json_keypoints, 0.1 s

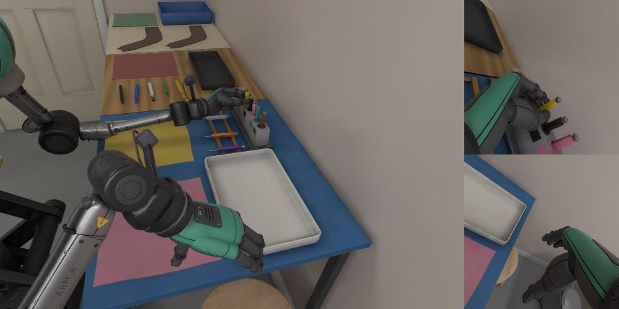R 516 -210 930, 0 0 -100, 100 0 0, 96, tips 15 -12 123, 21 106 124, 4 106 125, -13 107 122, -28 104 102. L 692 363 871, 98 -21 -5, -21 -98 2, 8, tips 15 -35 124, 24 -57 126, 7 -58 126, -10 -42 58, -22 -41 53. Base. Camera 478 -461 1349, 16 75 -64, 98 -17 5
{"right": {"points": [516.1, -210.3, 1050.2, 458.0, -210.1, 930.3, 574.0, -210.1, 930.2], "thumb": [15.0, -12.0, 123.1], "index": [21.1, 105.6, 124.2], "middle": [4.0, 106.3, 125.3], "ring": [-12.5, 106.7, 121.6], "little": [-28.1, 104.4, 102.2]}, "left": {"points": [575.2, 388.9, 876.1, 689.2, 349.3, 870.9, 695.3, 376.9, 870.3], "thumb": [14.7, -34.6, 124.3], "index": [23.7, -57.3, 126.2], "middle": [6.7, -58.4, 125.8], "ring": [-9.9, -41.6, 58.1], "little": [-21.6, -41.3, 52.8]}, "base": [0.0, 0.0, 0.000]}

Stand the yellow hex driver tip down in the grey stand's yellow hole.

{"right": {"points": [516.0, -210.3, 1050.4, 457.9, -210.2, 930.4, 573.9, -210.2, 930.3], "thumb": [14.9, -12.0, 123.1]}, "left": {"points": [574.5, 388.8, 875.9, 689.4, 353.3, 870.4, 693.7, 372.8, 869.9], "thumb": [15.4, -40.7, 122.7], "index": [23.2, -53.3, 124.9], "middle": [6.5, -55.0, 124.2], "ring": [-10.0, -41.7, 58.0], "little": [-21.0, -41.0, 53.0]}}
